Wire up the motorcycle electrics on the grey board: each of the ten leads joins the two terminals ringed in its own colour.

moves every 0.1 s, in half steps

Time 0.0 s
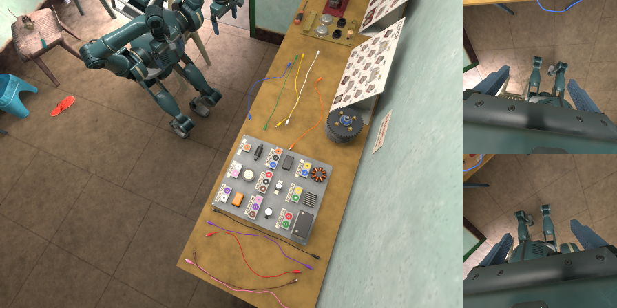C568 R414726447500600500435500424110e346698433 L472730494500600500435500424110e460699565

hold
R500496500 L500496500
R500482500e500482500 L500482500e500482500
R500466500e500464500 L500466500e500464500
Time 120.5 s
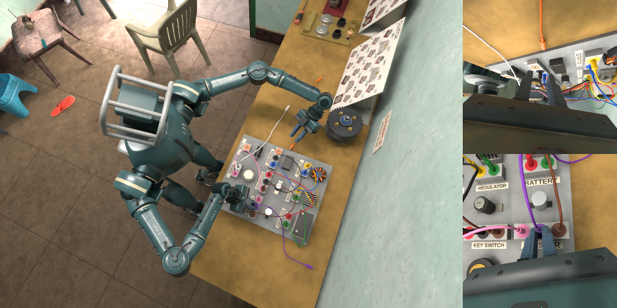C568 R498798302557581486476500403010e433735245 L544789377447572456554489417027e506737432

L503552490496474525500
Re504514502 L503548490496474525500e500548500
L503544490496474522500e497552507
L505534494497476520500e494542509
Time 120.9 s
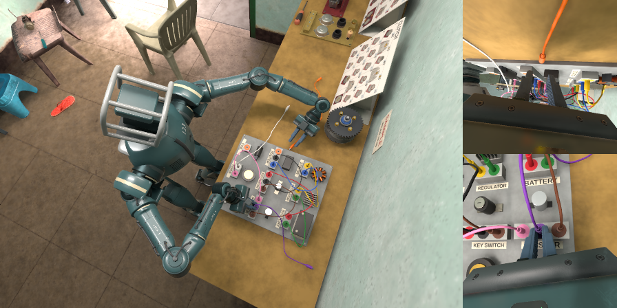C568 R498798302557581486476500403010e433735245 L544799375445561443570497429027e506748433

L505522497496482515500e494532509
L503512498499490508500
hold
hold
hold
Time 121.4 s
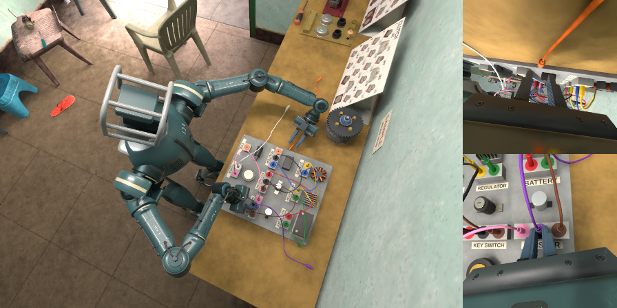C568 R498798302557581486476500403010e433735245 L544801375446558439575500434027e505752434

hold
hold
L504504499
L506504498
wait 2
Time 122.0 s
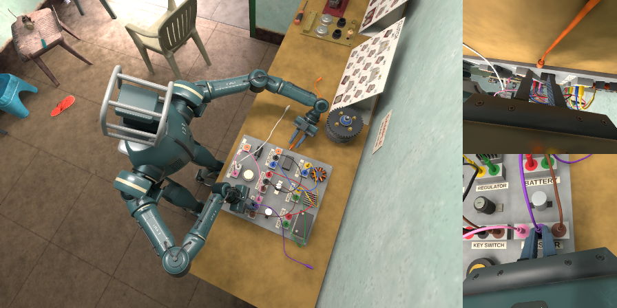C568 R498798302557581486476500403010e433735245 L544801375446558439575500434027e506752433

hold
L500518503
L498530504e497522502
L500532503
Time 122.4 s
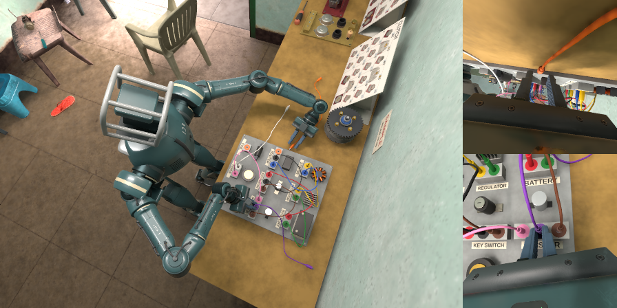C568 R498798302557581486476500403010e433735245 L544804375446558439575500434027e505754433

L503526500
L502514499
L502506499
hold
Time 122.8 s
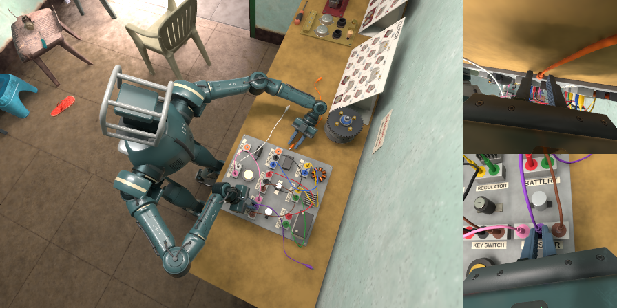C568 R498798302557581486476500403010e433735245 L544806375446558439575500434027e505756433

L502506499500500500473
hold
L504506495500500500500
R497534502
